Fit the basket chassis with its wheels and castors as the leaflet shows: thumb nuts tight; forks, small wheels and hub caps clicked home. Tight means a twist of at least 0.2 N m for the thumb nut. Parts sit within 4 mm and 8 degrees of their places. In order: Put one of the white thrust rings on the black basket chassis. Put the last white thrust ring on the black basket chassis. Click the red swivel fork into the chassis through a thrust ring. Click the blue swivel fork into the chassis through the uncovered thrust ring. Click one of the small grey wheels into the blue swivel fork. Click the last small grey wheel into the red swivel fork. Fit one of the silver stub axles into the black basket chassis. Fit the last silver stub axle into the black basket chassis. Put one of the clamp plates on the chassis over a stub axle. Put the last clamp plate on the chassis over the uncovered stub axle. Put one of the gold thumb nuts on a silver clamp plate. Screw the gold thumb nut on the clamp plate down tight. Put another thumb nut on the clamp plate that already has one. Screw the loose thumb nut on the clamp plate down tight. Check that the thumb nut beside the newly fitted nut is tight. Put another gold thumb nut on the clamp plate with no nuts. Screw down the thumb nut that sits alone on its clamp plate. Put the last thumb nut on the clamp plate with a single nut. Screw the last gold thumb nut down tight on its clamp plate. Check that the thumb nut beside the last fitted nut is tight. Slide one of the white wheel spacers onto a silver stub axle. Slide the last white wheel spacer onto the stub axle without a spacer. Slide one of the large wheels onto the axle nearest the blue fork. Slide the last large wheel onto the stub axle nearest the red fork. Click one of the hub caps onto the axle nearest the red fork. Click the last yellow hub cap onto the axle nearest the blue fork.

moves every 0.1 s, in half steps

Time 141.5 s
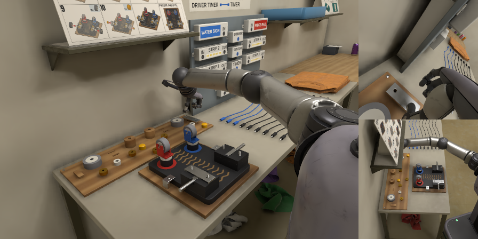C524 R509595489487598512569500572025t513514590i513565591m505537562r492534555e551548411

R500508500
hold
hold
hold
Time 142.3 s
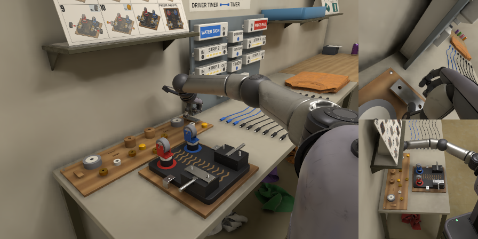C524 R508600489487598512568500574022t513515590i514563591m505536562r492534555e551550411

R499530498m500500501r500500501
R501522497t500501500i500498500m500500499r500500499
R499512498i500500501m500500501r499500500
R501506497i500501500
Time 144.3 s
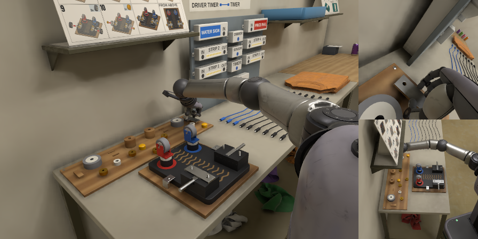C524 R508604489486598512567500574014t514521591i514557591m505537556r492534550e551552411

R501484497i501491497
R502476499t501509497i502490496r499501499
R501472497i502489496m500500499
R501478497t501510496i502489495r500501499
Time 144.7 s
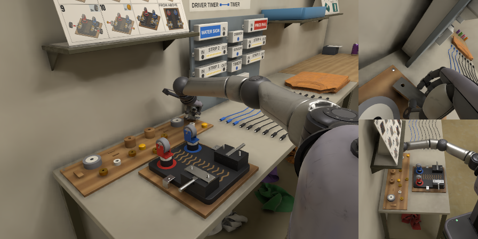C524 R508602489486598512567500574014t515521591i515556592m505538554r491535548e551551411

hold
hold
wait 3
R501496497
R501494497
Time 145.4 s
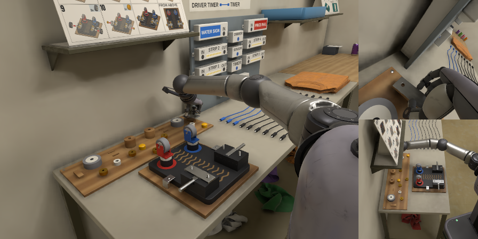C524 R508600489486598512567500574014t515521591i514556592m505537554r492536548e552551411

hold
hold
hold
R501478497
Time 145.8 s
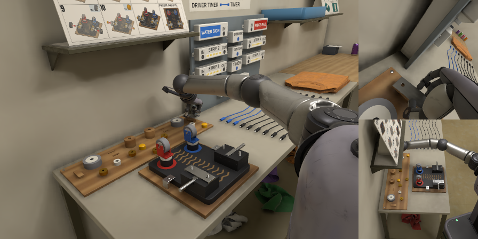C524 R508600489486598512567500574014t515521591i514556592m505537554r492536548e552550411

R501462497
R502462496
R502474496
hold
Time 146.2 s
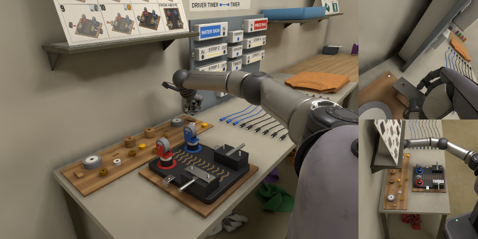C524 R509595489486598512567500574014t515521591i514556592m505537554r492536548e552549411

hold
hold
R501496497 B499500500
B490502500
B476505500
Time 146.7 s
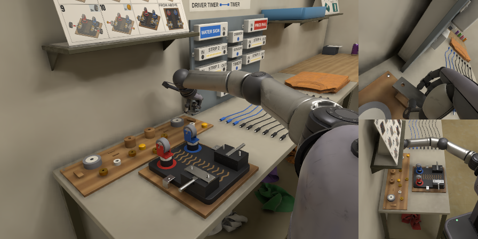C524 R509596488487598512567500574014t515521591i514556592m505537554r492536548e553549410

B461508500
B453510500
B455509500
B465507499
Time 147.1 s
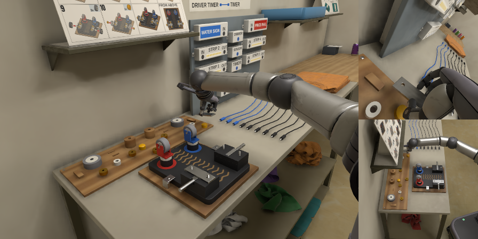C524 R523595478486598513567500574014t515521591i514556592m505537554r492536548e569548399

B482504499
hold
hold
hold
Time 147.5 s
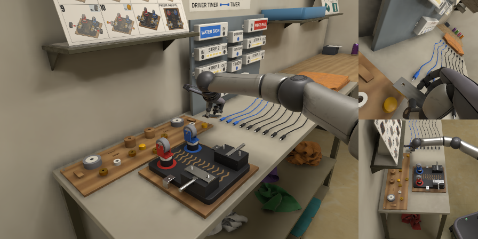C524 R528595475486598512567500574014t515521591i514556592m505537554r492536548e572549396

hold
Rt499510495m500500499r500500499
hold
hold
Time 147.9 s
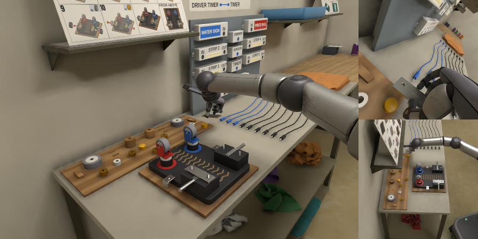C524 R528595474486598512567500574014t514521591i514556592m505537553r492536547e572549397

R501484487500486500500
R502472474501472502500
R505468461499454503500
R505474451501442504500
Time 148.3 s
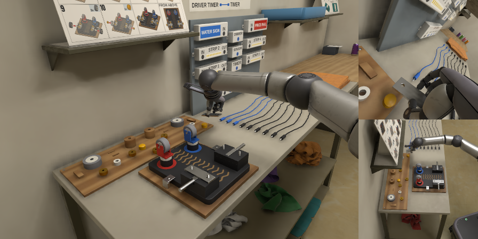C524 R528592472485598511558500581014t514521591i514556592m505537553r492536547e579547397

R506482445501434504500
R505486443501432504500
R504488442501430504500
R504486442501430504500
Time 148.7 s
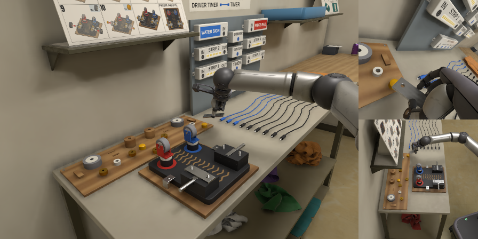C524 R529590464480598505526501596014t514521591i514556592m505537553r492536547e596549396

R504488442501430504500
R504488442501430504500
R502488443499430506500
R502486443499430506500
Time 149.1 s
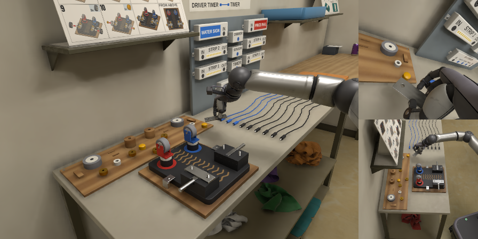C524 R530589455477597497489501599014t514521591i514556592m505537553r492536547e608552393

R503488444499430506500
R503488444501430504500
R503488444499430503500
R502488446499430503500
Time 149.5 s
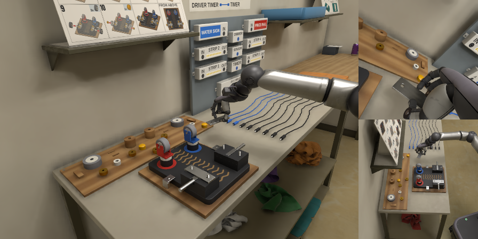C524 R530587446478597488453501588014t514521591i514556592m505537553r492536547e614554390

R501488444498430504500
R501488444498430504500
R501488444498430504500
R501488444497430502500
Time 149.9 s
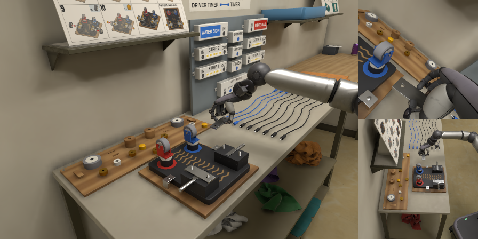C524 R531586437483596479424500565014t514521591i514556592m505537553r492536547e617555389

R501488444497428502500
R501488444497428502500
R501488444497430502500
R499488442497430502500
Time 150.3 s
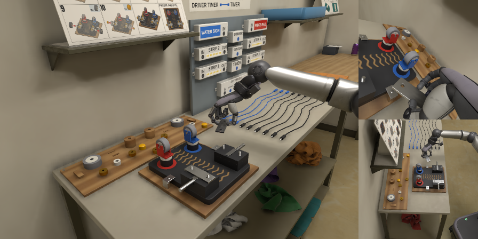C524 R532584428491596473405500532014t514521591i514556592m505537553r492536547e616555390

R499488442497430502500
R499488442496430501500
R499488442496430501500
R498488443496430501500
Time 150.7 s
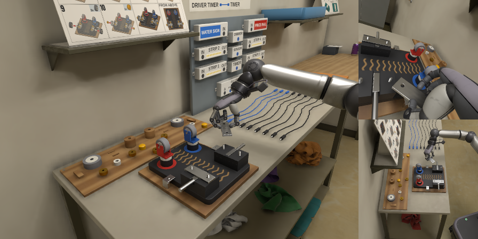C524 R532583419502595469400500494014t514521591i514556592m505537553r492536547e612553392

R499488442496430501500
R499488442496430501500
R498488441496430501500
R498490441496430501500
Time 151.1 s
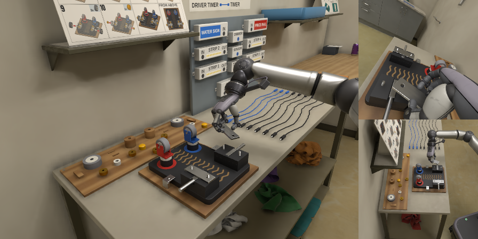C524 R532581411513595470409499458014t514521591i514556592m505537553r492536547e606551394

R499494442496432501500
R500500447497438499500
R501518458497452499500
R500532471497468499500
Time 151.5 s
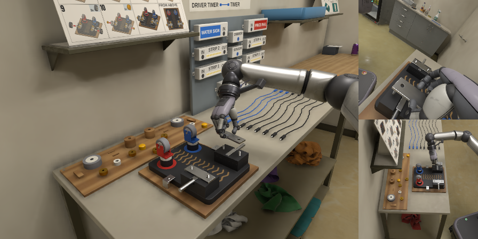C524 R533581403522594474429498430014t514521591i514556592m505537553r492536547e601549395

R500532483497482499500
hold
hold
hold
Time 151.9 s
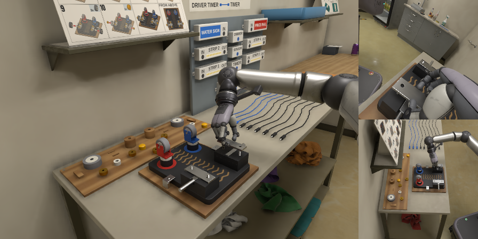C524 R533586401524594475434497425014t514521591i514556592m505537553r492536547e600549396

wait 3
R500498500
R498498501
hold
R499500498
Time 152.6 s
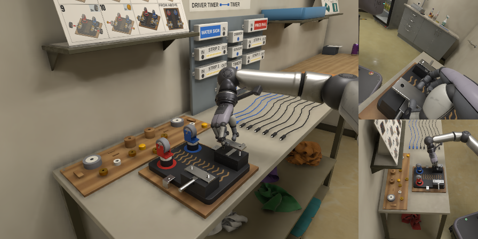C524 R533586401524594475434497425014t514521591i514556592m505537553r492536547e599549396

hold
Rt501510495i502490496
hold
hold
R499504498501504494500
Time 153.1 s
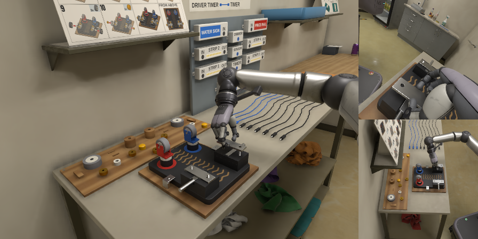C524 R533586401524594475434497425014t514521591i515557593m505537553r492536547e600549396

R501512497502506492500
R501518497502506492500
R501518497501504494500
R500512500
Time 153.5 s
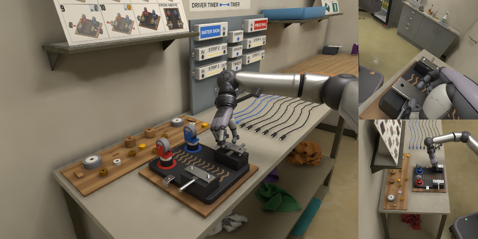C524 R533588401527593475432500426014t514521590i515557593m505537553r492536547e599549396

hold
R499502498
hold
hold
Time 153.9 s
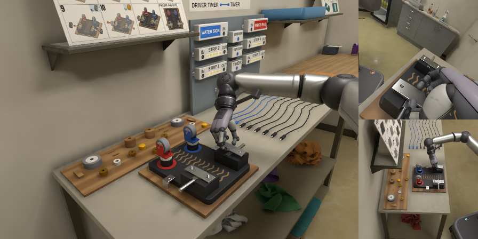C524 R533589401527593475432500427013t514521590i515557593m505537553r492536547e599549396

hold
R501504497
R501508497
R501512497
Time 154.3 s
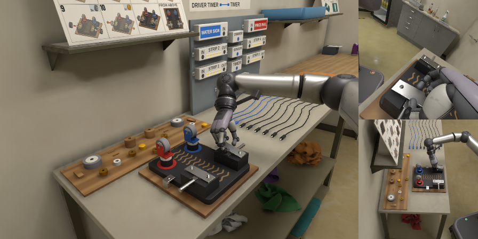C524 R533590401527593475432500427013t514521590i515557593m505537553r492536547e599549396

R500514500
R499514498
hold
hold
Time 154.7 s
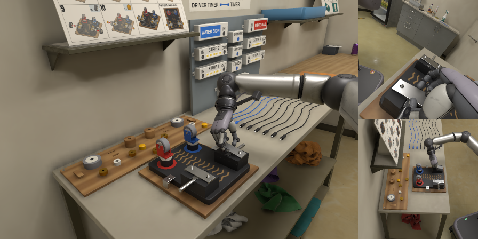C524 R533590401527593475432500427014t515521590i515557592m505537553r492536547e599549396

hold
R498506497
R498502497
hold
R499502496
hold
R502502496
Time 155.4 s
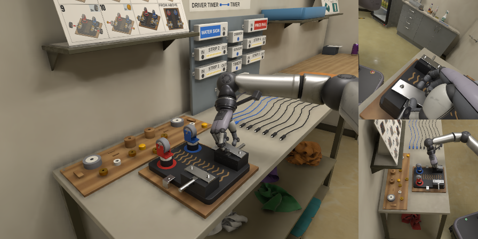C524 R533590401527593475432500427014t515521590i515557592m505537553r492536547e599549396

R503502498
R503502501
hold
R501502502
R499502503
